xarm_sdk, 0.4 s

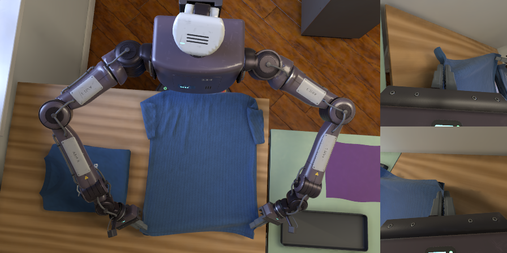R 675 -182 885, 49 62 -61, 47 -78 -41, 3. L 649 261 878, 57 -65 -51, -31 -74 60, 3. Base. Camera 430 -15 2074, -14 0 -99, -5 100 1
right.set_servo_cartesian([675.3, -181.9, 884.7, -145.8, -42.7, 6.5])
right.set_gripper_position(21)
left.set_servo_cartesian([649.4, 260.7, 878.2, 130.2, -38.4, 13.2])
left.set_gripper_position(23)
base.move(0.0, 0.0, 0.0)

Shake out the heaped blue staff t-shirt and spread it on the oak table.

right.set_servo_cartesian([690.1, -182.8, 854.4, -147.6, -44.0, 8.0])
right.set_gripper_position(1)
left.set_servo_cartesian([664.1, 261.1, 850.5, 131.2, -40.0, 11.1])
left.set_gripper_position(35)
base.move(-0.3, 0.0, 0.0)
